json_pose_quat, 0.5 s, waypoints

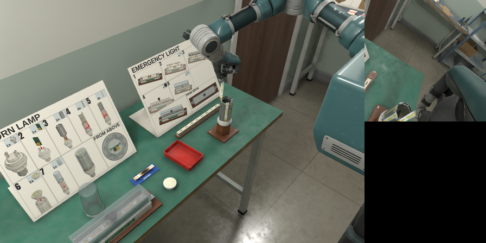R 510 -91 275, 0 -7 -100, -10 -99 7, 0, tips 15 39 124, 17 52 126, 6 44 65, -10 42 58, -22 41 52. Base. Camera -30 674 874, 53 -54 -66, -72 -70 0
{"arm": {"position": [0.510, -0.091, 0.275], "rotation": [0.033, 0.998, -0.049, 0.000], "gripper": 0.000, "thumb": [0.015, 0.039, 0.124], "index": [0.017, 0.052, 0.126], "middle": [0.006, 0.044, 0.065], "ring": [-0.010, 0.042, 0.058], "little": [-0.022, 0.041, 0.052]}, "base": [0.000, 0.000, 0.000]}

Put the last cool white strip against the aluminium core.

{"arm": {"position": [0.502, -0.100, 0.272], "rotation": [0.031, 0.996, -0.083, -0.007], "thumb": [0.016, 0.046, 0.122], "index": [0.017, 0.045, 0.123], "ring": [-0.010, 0.041, 0.058], "little": [-0.021, 0.041, 0.053]}, "base": [0.000, 0.000, -0.001]}
